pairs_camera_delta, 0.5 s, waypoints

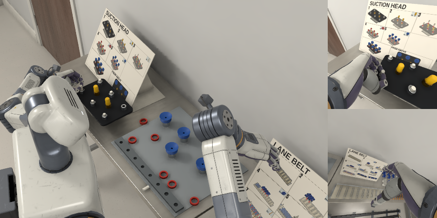R 207 138 1170, 3 71 70, 96 -22 18, 96, tips 15 -12 123, 21 106 124, 4 106 125, -13 107 122, -28 104 102. L -354 -89 2051, 66 62 42, -23 71 -67, 1, tips 18 -35 106, 18 -57 108, 6 -44 67, -10 -41 60, -22 -41 54. Base. Camera 1445, -3 -71 -70

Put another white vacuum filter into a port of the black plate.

R: position x=+0 y=+0 z=+0 thumb thumb_x=+0 thumb_y=+0 thumb_z=+0 | L: position x=+1 y=+8 z=+8 rotation rx=+0.0 ry=+0.0 rz=+0.0 grip=-1 thumb thumb_x=+0 thumb_y=-2 thumb_z=-1 index index_x=+1 index_y=+3 index_z=-2 middle middle_x=+0 middle_y=+0 middle_z=+0 ring ring_x=+0 ring_y=+0 ring_z=+0 little little_x=+1 little_y=+0 little_z=-1 | base forward=+0 left=+0 turn_left=+0.0
